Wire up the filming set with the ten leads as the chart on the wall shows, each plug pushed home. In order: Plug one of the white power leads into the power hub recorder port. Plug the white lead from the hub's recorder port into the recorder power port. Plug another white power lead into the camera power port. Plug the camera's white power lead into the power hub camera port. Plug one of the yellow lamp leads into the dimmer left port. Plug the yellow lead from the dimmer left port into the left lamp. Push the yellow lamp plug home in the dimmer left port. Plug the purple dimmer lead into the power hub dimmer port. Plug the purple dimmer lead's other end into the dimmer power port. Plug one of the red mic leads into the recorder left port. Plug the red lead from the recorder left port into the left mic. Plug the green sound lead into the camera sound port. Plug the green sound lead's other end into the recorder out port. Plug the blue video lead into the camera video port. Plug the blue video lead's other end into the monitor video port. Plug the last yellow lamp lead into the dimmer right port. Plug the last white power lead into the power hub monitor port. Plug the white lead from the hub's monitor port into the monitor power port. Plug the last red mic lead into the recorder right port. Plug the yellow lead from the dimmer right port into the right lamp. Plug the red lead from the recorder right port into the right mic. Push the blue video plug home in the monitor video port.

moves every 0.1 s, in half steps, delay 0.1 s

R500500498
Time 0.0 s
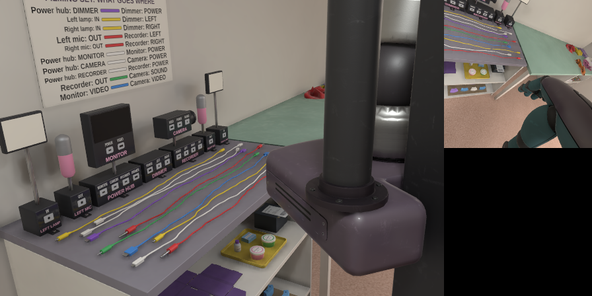C517 R604544485500600500474500596096t515488623i521606624m504606625r487607622l472604602e579439400

B502498502
B506493508
B512486517
B518479526
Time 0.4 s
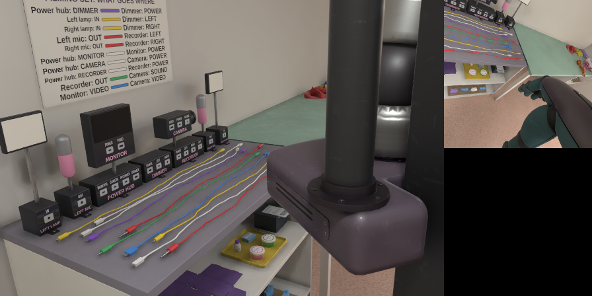C517 R603544488500600500471500596096t515488623i521606624m504606625r487607622l472604602e580439403

B525472533
B530466541
B536460548
B540456554
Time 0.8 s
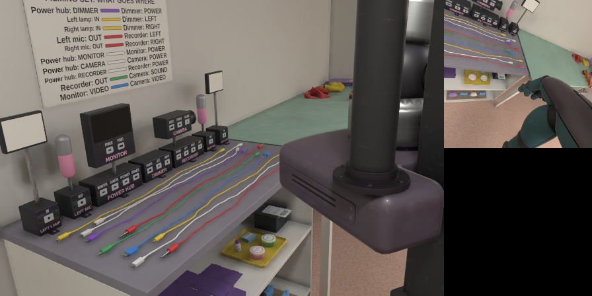C517 R600544507500600500461500592096t515488623i521606624m504606625r487607622l472604602e586439420

B544452558
B547450562
B549448565
B550446567
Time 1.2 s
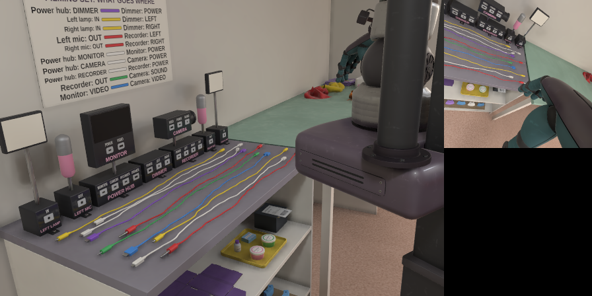C517 R591544535500600500446500584096t515488623i521606624m504606625r487607622l472604602e592439447

B550446567
B550446566
B549448564
B547450562
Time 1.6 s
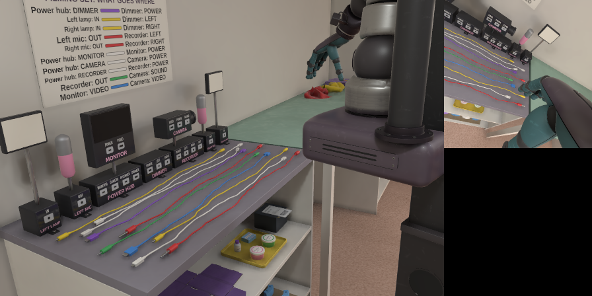C517 R576545564500600500431500572096t515488623i521606624m504606625r487607622l472604602e594439477

R498498498 B543454558
B539458552
B534462546
B528468539
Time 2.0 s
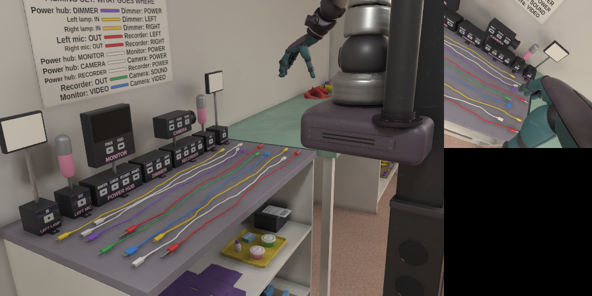C517 R559544584500600500421500561096t515488623i521606624m504606625r487607622l472604602e590439501

B522474532
B517481523
B511487515
hold
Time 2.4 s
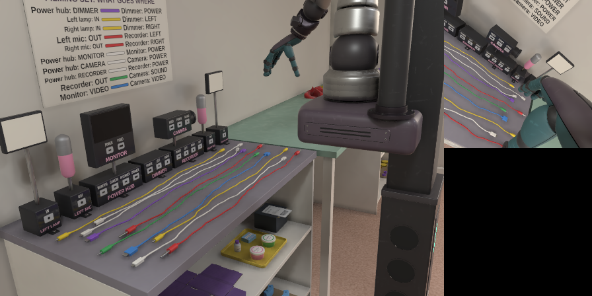C517 R550545593500600500416500555096t515488623i521606624m504606625r487607622l472604602e587439512

hold
hold
hold
hold
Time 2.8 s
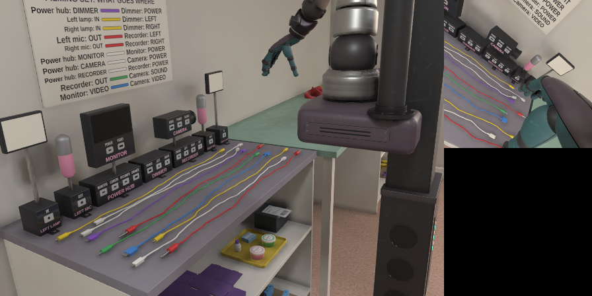C517 R550544593500600500416500555096t515488623i521606624m504606625r487607622l472604602e587439512

hold
R502506498e500506500
R502516498e500516500
R502530498e500532500
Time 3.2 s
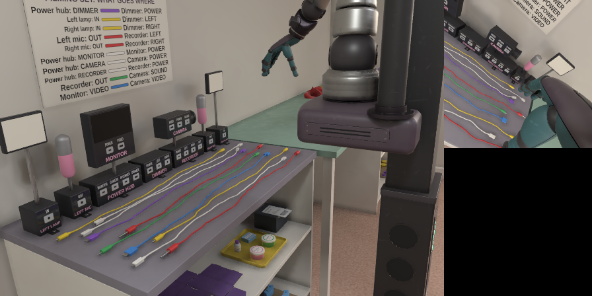C517 R550545593500600500416500555096t515488623i521606624m504606625r487607622l472604602e588440512

R500546500e500546502
R500560500e502556504
R500570500e503560508
R500568498e503560506
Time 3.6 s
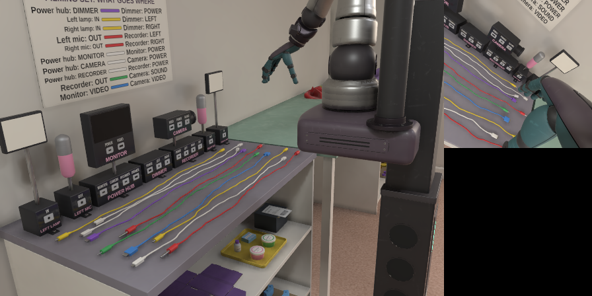C517 R550554593500600500416500555096t515488623i521606624m504606625r487607622l472604602e588447513

R500562498e502558504
R502554498e500556498
R502554498e500556498
R502554498e498556498
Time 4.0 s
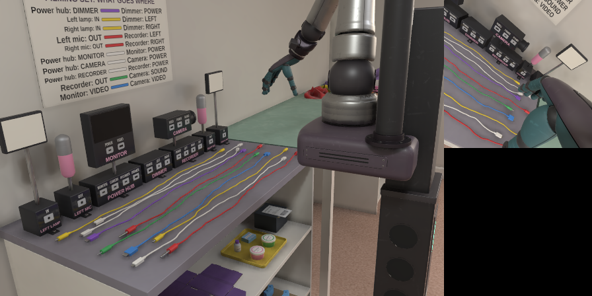C517 R550563593500600500416500555096t515488623i521606624m504606625r487607622l472604602e588456513

R500556500e500556500
R500556500e500556500
R500554500e500556498
R500556500e500558500
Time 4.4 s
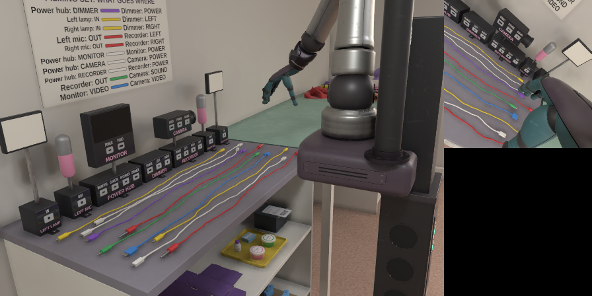C517 R550572593500600500416500555096t515488623i521606624m504606625r487607622l472604602e588465514

R500554498e498558498
R500556498e500558498
R502556498e500558498
R502558498e500558500
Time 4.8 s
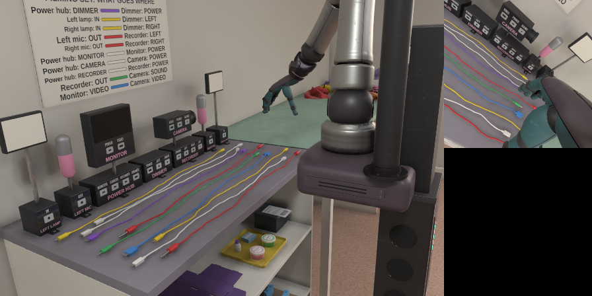C517 R550581593500600500416500555096t515488623i521606624m504606625r487607622l472604602e588474513

R502554500e498558498
R500546500e497556492
R500532500e497542492
hold
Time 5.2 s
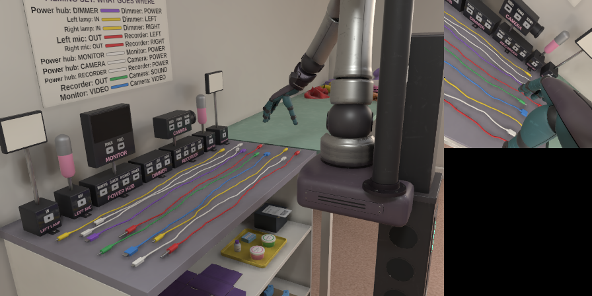C517 R550588593500600500416500555096t515488623i521606624m504606625r487607622l472604602e588483512

hold
hold
hold
hold
Ri498500500m500487500r500495501
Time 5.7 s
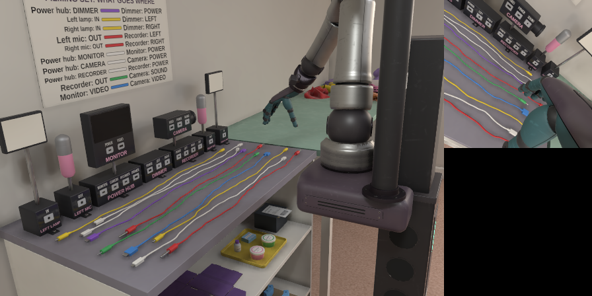C517 R550589593500600500416500555096t515488623i521606624m504606625r487607622l472604602e587484512

Ri496500500m500461491r500472499l501485506
Ri495500500m501444468r501440477l505454502
Rm502455454r502442452l507437477
Ri498500500m502478461r505468448l506454454
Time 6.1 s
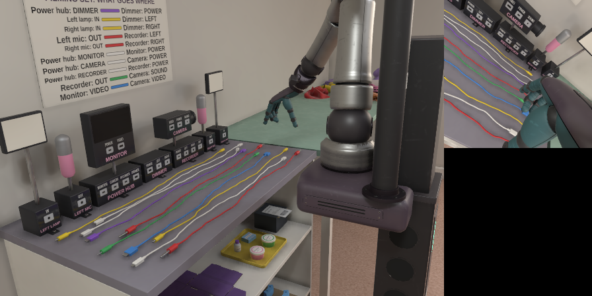C517 R550589593500600500416500555074t515488623i516604624m505549595r488547599l474556603e587484512

Rr502494469l504483460
Rr500500490l501499481
Rm500500498r500500498l500501494
R494500495t500509501i500491501r500500498l501501496
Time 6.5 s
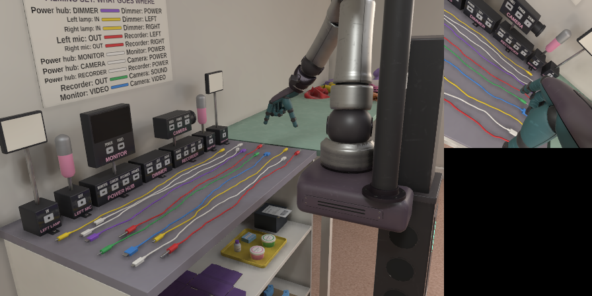C517 R550589593500600500416500555072t515488623i515605624m506544575r490540568l478538563e587484512

R477502484t500512501i500489501
R455506470498500502500t500513501i500487500r500500499
R426510451496500504500t500510497i499487490
R404512437493500505500t500511490i500486484
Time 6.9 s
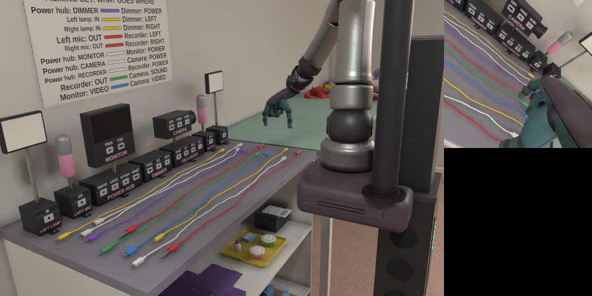C517 R545590589499600499416500555048t515503624i515588623m506544575r490540566l479540560e586483511

R388514427491500507500t501513483i501489485
R381516422489500507500i502490492
R379518420489500507500t501511491i502490497
R377518420489500509500t500511497i501489499
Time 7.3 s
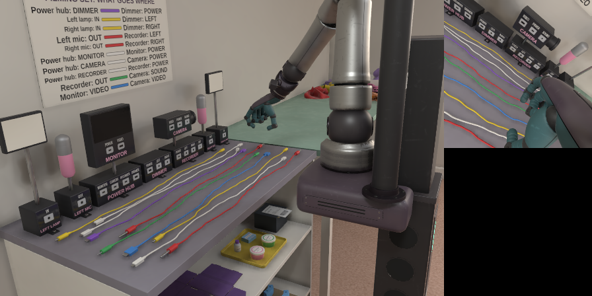C517 R527592578496600494416500555026t517517607i517573608m506544575r490540566l479540560e583483510

R377516420489500509500t500510499i500495500
R377516420489500509500t501508500i500495500
R377516420489500509500t500500499i501496498m500500499r500500499l500500499
R375516418489500509500t500496500i500498500m500499500r500499500l500499500
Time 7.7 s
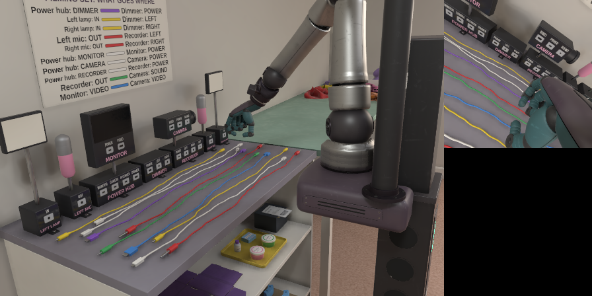C517 R507595566492599488416500555012t517527606i518565607m506544574r490540566l479540559e580484513

R375516420489500509500t500501500m500499500r500500501
R375516420489500509500m500500501r500500501
R377516420489500509500t501504500m500501500
R377516418489500509500t501507497i502492497m500501499r500500499l500501499
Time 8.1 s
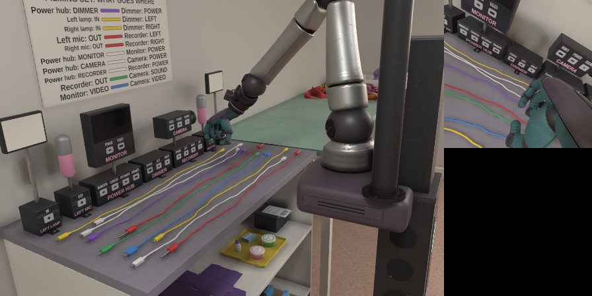C517 R487598554488598482416499555011t517528607i517565608m506543574r490540566l479539560e572486519

R377516418491500509500t500501500i500499500m500501500r499500500l500501500
R377516418491500509500m500500501
R377516420491500509500m500500501
R377516420489500509500
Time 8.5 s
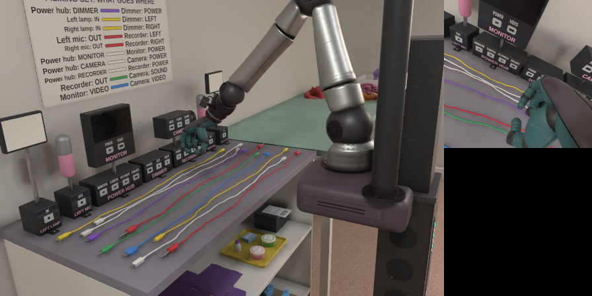C517 R468601541483596477416498555009t517529606i518564608m506544575r489540566l479540560e559489521

R377516420489500509500i500501500r501500500
R377516420489500509500
R377516420489500509500
R377516420489500509500
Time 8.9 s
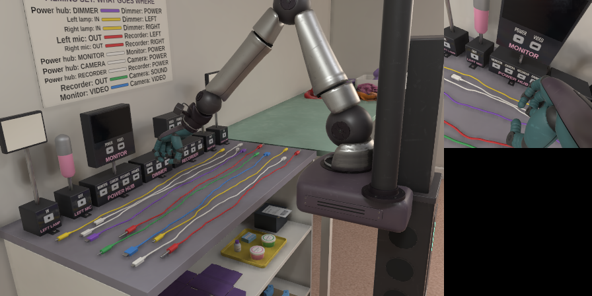C517 R448603529479594471416498555010t517529607i518564608m506544575r490540566l479540560e544493520

R377516418489500509500
R379516418489500509500
R379520420491500509500
R381530424491500509500
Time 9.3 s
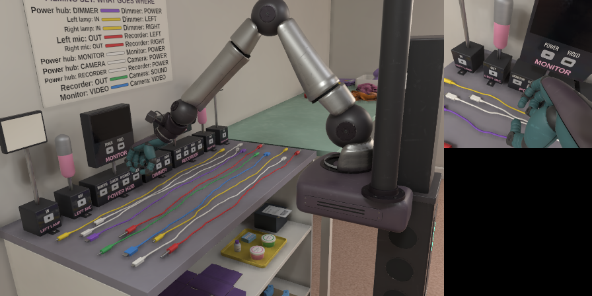C517 R428606517475591466416498555010t517529607i518565608m506544575r490540566l479540560e529500514

R386546429491500509500
R397568440489502509500
R418590456491502507500
R438600474493502507500
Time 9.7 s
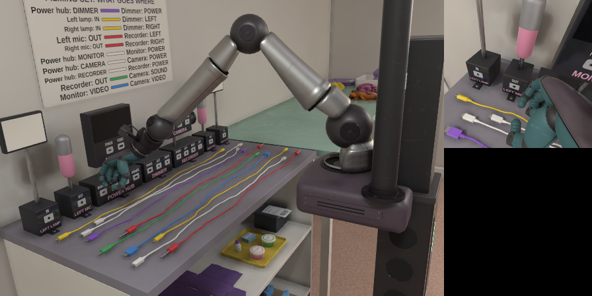C517 R411615507472588461416497555010t517529607i518565608m506544575r490540566l479540560e516512511

R463594488
R480574498
R494544503
hold
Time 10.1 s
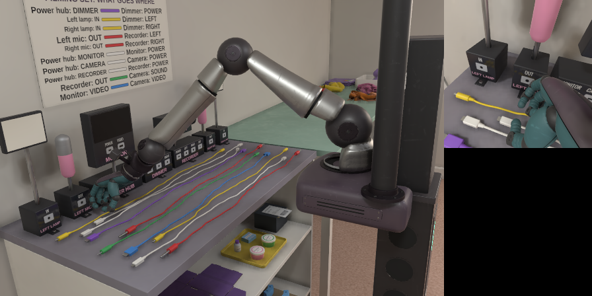C517 R406628505470587460417496555010t517529607i518565608m506544575r490540566l479540560e509524519

hold
hold
hold
hold
R502498500
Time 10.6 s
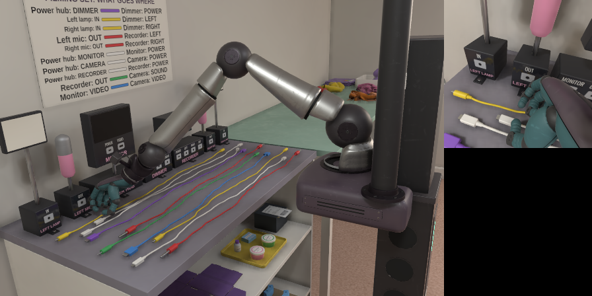C517 R406629505470587460417496555010t517529607i518565608m506544575r490540566l479540560e509525520

hold
R504496498
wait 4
R504504496498498500500
R507510495
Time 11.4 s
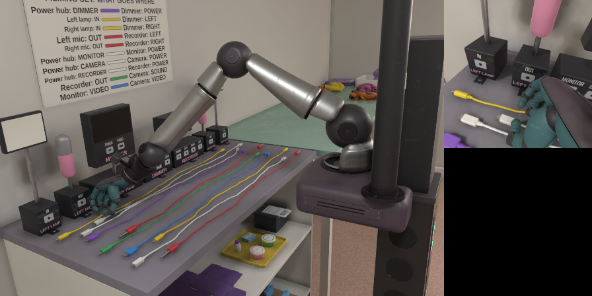C517 R406629505470587460417496555010t517529607i518565608m506544575r490540566l479540560e509525521

R507520495
R506524497
R504526498
R504522500t500505500i500495500e494526520
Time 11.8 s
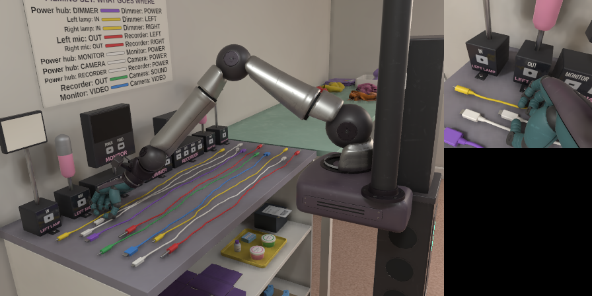C517 R406633504470586460416497555010t517529607i518565608m506544575r490540566l479540560e508528523

R502518500e495522516
R502514500i500495500e497518514
Ri501495500
Rt500502500i501495500
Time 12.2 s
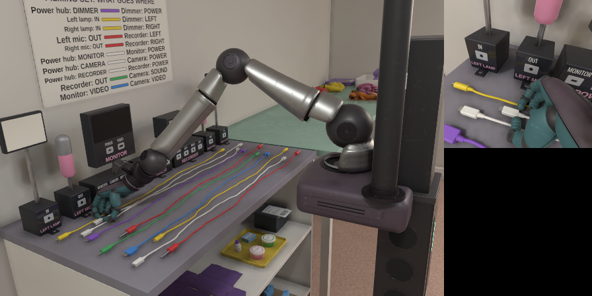C517 R406634504470586460416496555004t518533606i518560608m506544575r490540566l479540560e508530525

Rt500497500i501495500
Rt500504498i501495497m500500499r500500499l500500499
Rt500510495i501490494m500500497r500500497l500500497
Rt500515494i502487492
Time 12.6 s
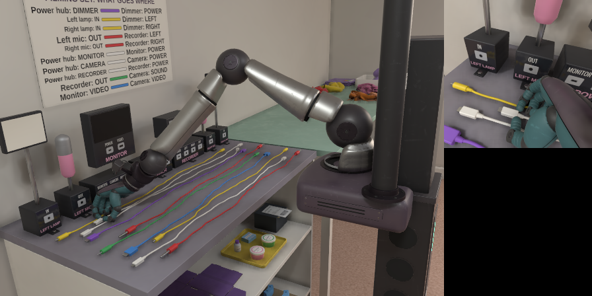C517 R406634504470586460416496555003t519533606i518557607m506544573r490540565l479540559e508530525

Rm500500497r500500497
R502498500500500500500t501514493m500500497r500500497l501501498
Rm500500497r500500497l501501498
Rt500514493i500486492m500500497r500500497l501501498
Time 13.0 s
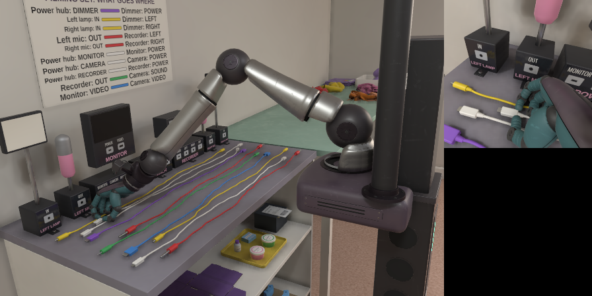C517 R406634504470587460416496555002t519534606i521557608m506544570r490540561l479540556e508530525

Rm500500497r500500497l500500498
hold
Rt501515492m500500497r500501497l500500498
hold
Ri502485491m500500497l500501498
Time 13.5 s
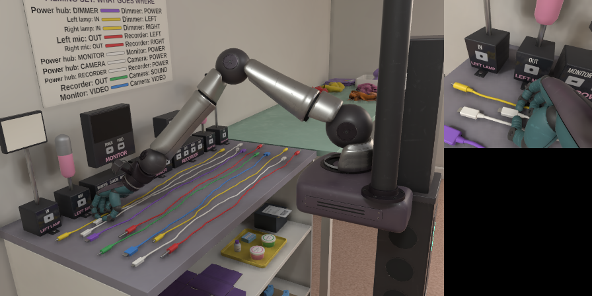C517 R406634504470587460416496555001t518534606i520557609m506544566r491540558l479541553e508530525

hold
Rt501513493i502487492r499501500
Rt501506497i501495496m500500504r499500503l500499501
Rt500498501i500504499m500501507r499502506l501498505
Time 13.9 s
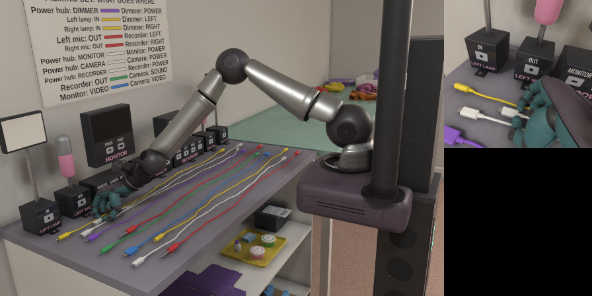C517 R406634504470587460416496555002t518534606i518557609m506544563r490541557l478542551e508530525

Rt499495500i499508499m500500508r500499507l501498507
Ri499508500
Rt499495500i499506500m500499504r500500503l500500504
Rt499496501i499504500m500500502r500500503l500500502
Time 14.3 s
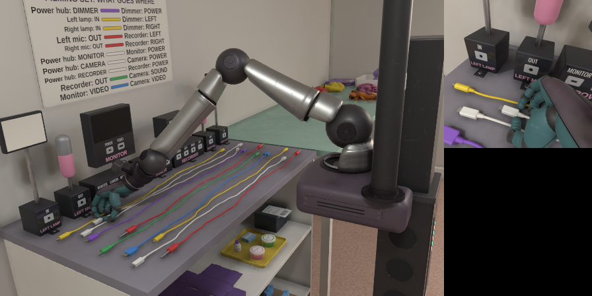C517 R406634504470587460416496555009t518531606i518564608m506544572r490540564l479539558e508530525

Rm500500502r500499503
R504498500r500499503
R504496498i500500501
R504488498t499498501i500498500
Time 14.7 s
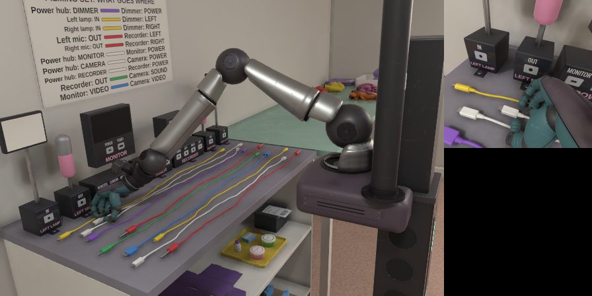C517 R406634505470587460416496555012t518529606i517567607m506544574r490540568l479539560e508530525

R504472498
R502466498t499499501i500498500r500500499
Rt500501500r500500498
Rt500502500i500499500
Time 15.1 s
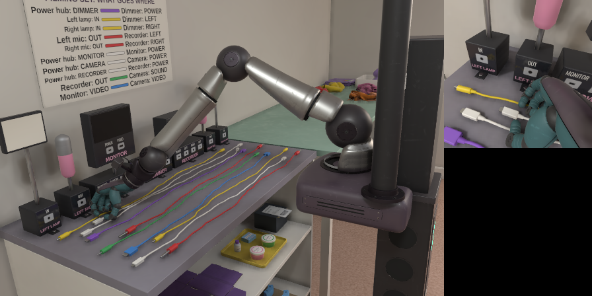C517 R406631504470586460416496555012t517527607i517565608m507544574r490540568l479539560e509526522

hold
R504496500
hold
hold
R491500493
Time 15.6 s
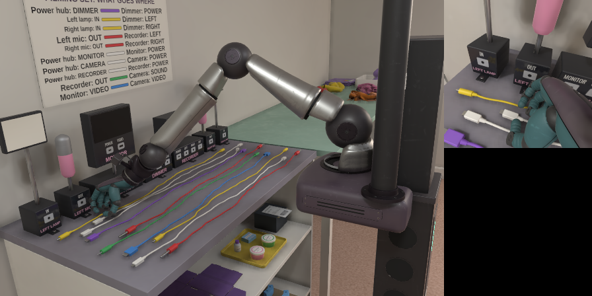C517 R407630504470587460416496555010t517529607i517565608m507544574r490540566l479539560e509526522

R481504484
R481512484
R489518489
R496522498
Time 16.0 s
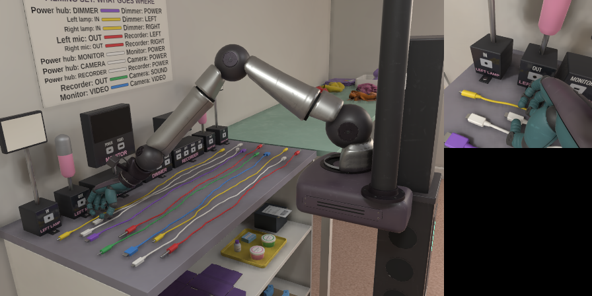C517 R404631502470587460416497555010t517529607i517565608m507544574r490540566l479539560e507528519

R500522500498500500500t501504500i501495500
R502518500
R502514500i500495500
R502508500500500500500t500503499i501495500
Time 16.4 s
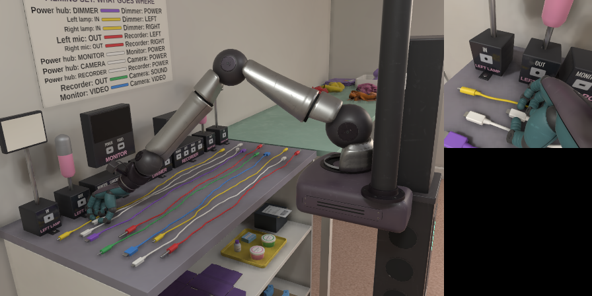C517 R404634502470586459416497555005t518532607i518560608m507544574r490540566l479539560e506530520

Ri500495500
Ri501495500
Rt500504498i501495497m500500499r500501499l500500499
Rt500510495i502490494m500500497r500500497l500500497
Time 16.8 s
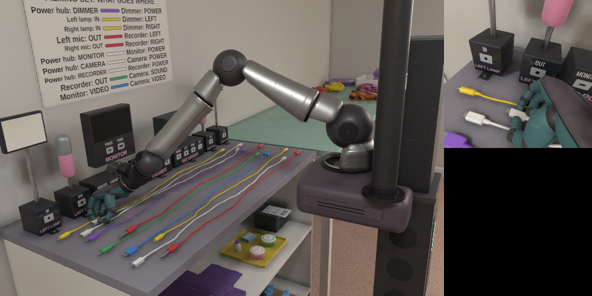C517 R403634502470586460416497555003t519533606i519557608m507544574r490540566l479539560e506531520

Rt501515492i503486491l501500497
Rm500500497r500500497
R506496499i503486492m500500497r500500497l501501497
R508478499m500500497
